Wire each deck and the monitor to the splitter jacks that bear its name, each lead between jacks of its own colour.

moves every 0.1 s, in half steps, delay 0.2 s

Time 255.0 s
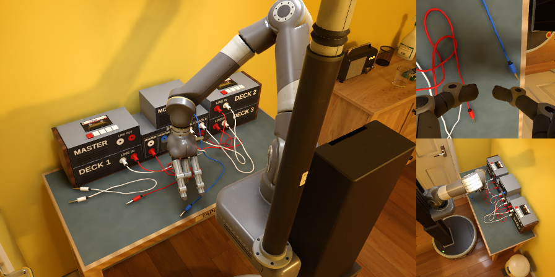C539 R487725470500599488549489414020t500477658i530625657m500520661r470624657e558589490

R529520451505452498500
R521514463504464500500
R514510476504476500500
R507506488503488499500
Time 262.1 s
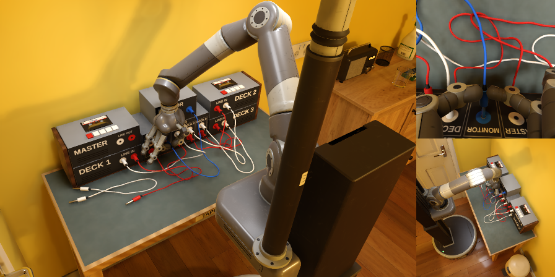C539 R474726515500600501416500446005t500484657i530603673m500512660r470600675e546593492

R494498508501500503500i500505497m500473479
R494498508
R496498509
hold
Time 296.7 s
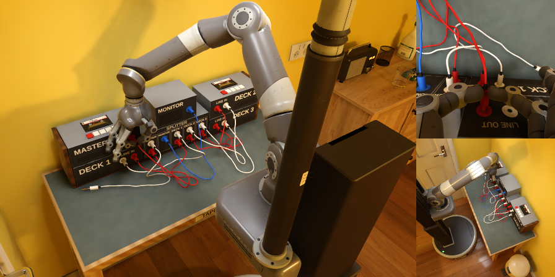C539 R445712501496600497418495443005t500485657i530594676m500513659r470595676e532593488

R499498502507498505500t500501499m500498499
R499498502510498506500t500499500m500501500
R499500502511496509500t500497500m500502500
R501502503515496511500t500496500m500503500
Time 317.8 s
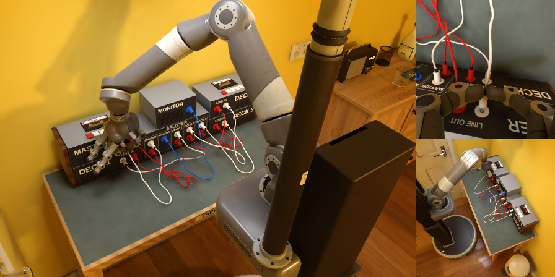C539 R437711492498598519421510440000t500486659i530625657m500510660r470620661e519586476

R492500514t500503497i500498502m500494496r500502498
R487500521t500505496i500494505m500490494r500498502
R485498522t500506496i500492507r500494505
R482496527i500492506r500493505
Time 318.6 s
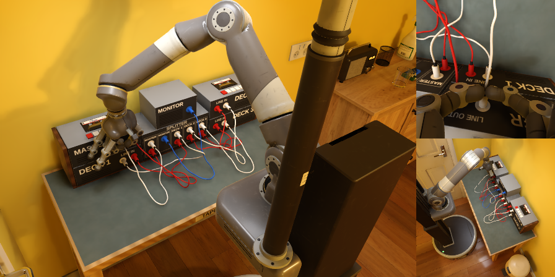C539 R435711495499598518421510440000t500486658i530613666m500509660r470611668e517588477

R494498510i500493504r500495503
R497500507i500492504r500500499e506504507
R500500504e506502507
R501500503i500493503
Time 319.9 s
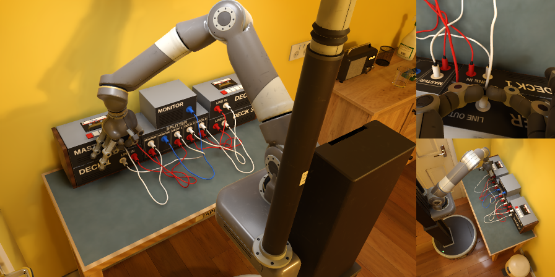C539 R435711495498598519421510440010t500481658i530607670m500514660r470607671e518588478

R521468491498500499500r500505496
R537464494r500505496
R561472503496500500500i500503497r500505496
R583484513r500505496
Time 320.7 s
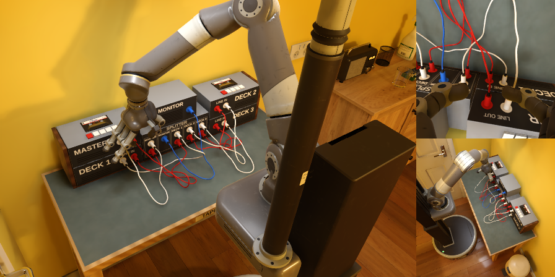C539 R458702496498599516421508439050t500462660i530622660m500535662r470621660e540574473

R615492519e578472474
R616494522494500498500
R616494522493502497500
R615494519493502497500r500505496
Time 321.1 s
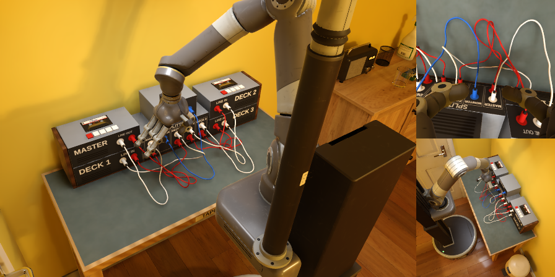C539 R484700500498599512421506439050t500462660i530622659m500535662r470621660e559567466

R615492519494500498500
R615492519494500498500
R615492521494502498500r500501499e560492464
R615494521494502498500
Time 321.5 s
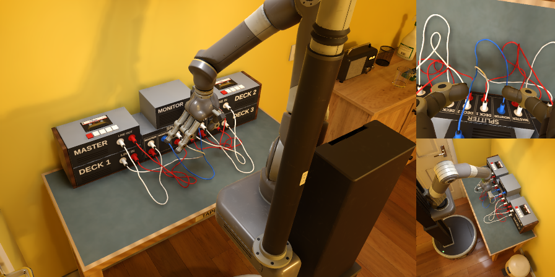C539 R510698504499600507421503439050t500462660i530622659m500535662r470625657e573563457

R617494520494500498500
R614492518494500498500
R601492518494502498500
R585494515494502498500
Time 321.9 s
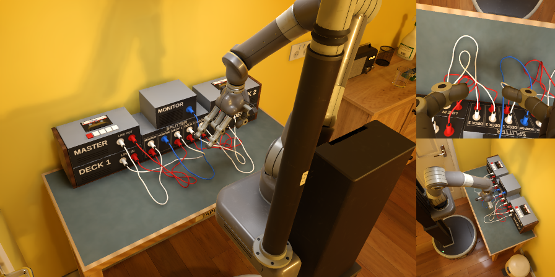C539 R532697508499600504421501439050t500462660i530622659m500535662r470625656e583563451

R565496511
R545498507499500497500
R522498505499500497500
R506500502
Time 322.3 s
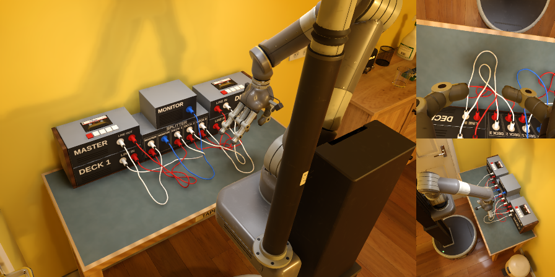C539 R553696511499600500420499440050t500462660i530622659m500535662r470625656e591563445

hold
hold
hold
hold
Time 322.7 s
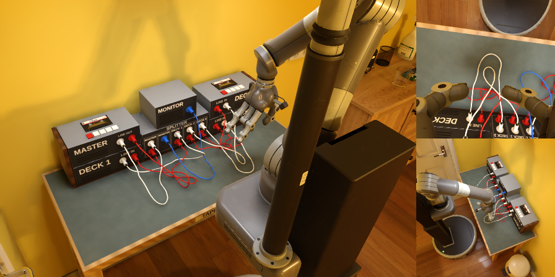C539 R554696511500600500420500440050t500462660i530622659m500535662r470625656e591563446

hold
hold
hold
hold
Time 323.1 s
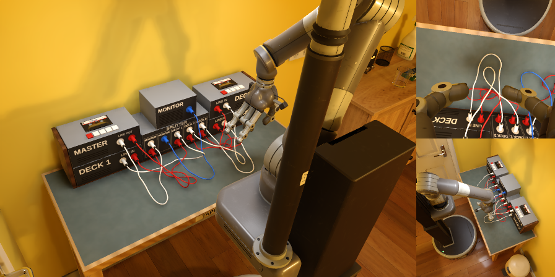C539 R554696511500600500420500440050t500462660i530622659m500535662r470625656e591563446

hold
hold
hold
hold
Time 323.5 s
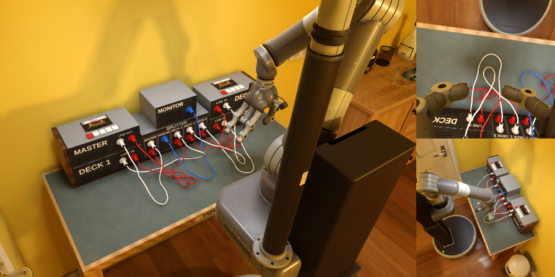C539 R554696511500600500420500440050t500462660i530622659m500535662r470625656e591563446

done
